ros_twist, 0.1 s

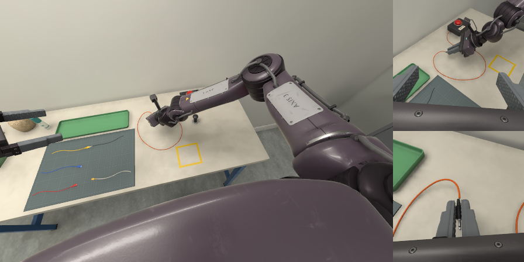R 632 68 54, 68 36 -64, 47 -88 0, 7. L 443 309 321, 46 -73 -50, -85 -53 0, 110. Camera 122 -16 639, 51 -15 -84, -27 -96 0

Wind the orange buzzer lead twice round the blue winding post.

right_twist: {linear: {x: 0.143, y: -0.191, z: 0.014}, angular: {x: 0.02, y: 0.01, z: -0.38}}
right_gripper: {position: 0.000}
left_twist: {linear: {x: 0.000, y: 0.000, z: 0.000}, angular: {x: 0.00, y: 0.00, z: 0.00}}
left_gripper: {position: 0.110}
